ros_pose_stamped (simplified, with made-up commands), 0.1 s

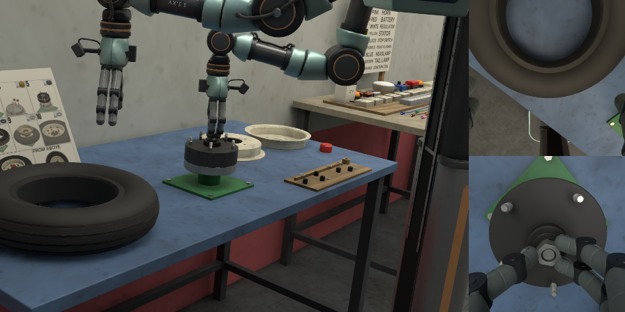R 429 -244 149, 0 0 -100, -18 98 0, 14, tips 0 -16 145, 12 16 146, -12 14 146. L 639 91 255, 0 0 -100, 0 -100 0, 126, tips 0 75 145, 12 -74 147, -12 -74 147. Base. Camera 451 1333 528, -5 -96 -27, -100 3 9
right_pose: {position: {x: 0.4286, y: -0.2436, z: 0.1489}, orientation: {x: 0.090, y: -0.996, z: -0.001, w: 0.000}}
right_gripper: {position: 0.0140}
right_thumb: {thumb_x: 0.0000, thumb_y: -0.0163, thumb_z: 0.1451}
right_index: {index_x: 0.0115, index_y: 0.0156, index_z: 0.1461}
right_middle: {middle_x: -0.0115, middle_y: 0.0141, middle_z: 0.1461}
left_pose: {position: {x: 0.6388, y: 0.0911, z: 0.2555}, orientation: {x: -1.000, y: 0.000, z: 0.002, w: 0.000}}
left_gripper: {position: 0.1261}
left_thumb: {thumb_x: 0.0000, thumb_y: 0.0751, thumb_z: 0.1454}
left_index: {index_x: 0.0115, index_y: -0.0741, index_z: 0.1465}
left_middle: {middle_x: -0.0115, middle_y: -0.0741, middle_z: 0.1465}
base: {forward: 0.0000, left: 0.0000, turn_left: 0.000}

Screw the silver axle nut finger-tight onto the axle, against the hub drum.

right_pose: {position: {x: 0.4275, y: -0.2441, z: 0.1489}, orientation: {x: -0.166, y: -0.986, z: 0.001, w: 0.001}}
right_gripper: {position: 0.0003}
right_thumb: {thumb_x: 0.0000, thumb_y: -0.0040, thumb_z: 0.1403}
right_index: {index_x: 0.0115, index_y: 0.0057, index_z: 0.1422}
right_middle: {middle_x: -0.0115, middle_y: 0.0063, middle_z: 0.1434}
left_pose: {position: {x: 0.6385, y: 0.0911, z: 0.2558}, orientation: {x: -1.000, y: -0.001, z: 0.001, w: 0.000}}
base: {forward: 0.0000, left: -0.0003, turn_left: 0.000}
